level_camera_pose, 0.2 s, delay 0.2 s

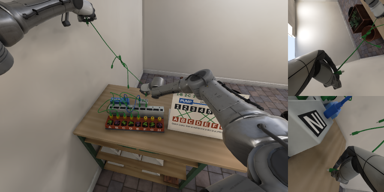R 18 666 757, 15 89 43, -95 1 30, 0, tips 17 41 133, 17 62 136, 7 48 68, -12 47 60. L -318 131 766, -42 51 75, -87 0 -49, 0, tips 18 -40 122, 19 -61 123, 7 -49 68, -11 -47 60. Base. Head -19 42. Camera 714, 0 67 74, 100 0 0
R505667439515589543405501530000t500500500i500500500m500500500r500500500 L421533442458551575413500451000t500500500i500500500m500500500r500500500 B500500500 E500500

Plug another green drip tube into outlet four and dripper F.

Rt505539478i510454472 L420528442458551575413500451000t502471482i505524485m500500499 E501500
